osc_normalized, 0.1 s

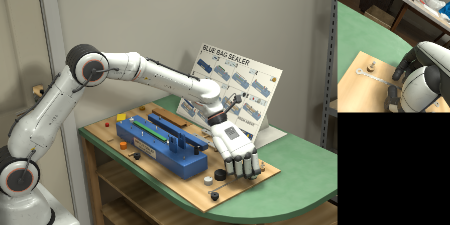R 699 -253 8, 10 -3 -99, -10 -99 2, 5, tips 24 48 155, 25 86 156, 9 62 103, -14 57 94, -31 56 84. Base. Camera -321 -1293 960, 52 73 -44, 80 -60 -5

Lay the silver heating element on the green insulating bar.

[-0.006, -0.001, 0.031, 0.000, 0.000, 0.000, 0.93, 0.000, 0.000, 0.000, 0.000, 0.000, 0.000, 0.000, 0.000, 0.000, 0.000, 0.000, 0.000, 0.000, 0.000, 0.000, 0.000, 0.000, 0.000]
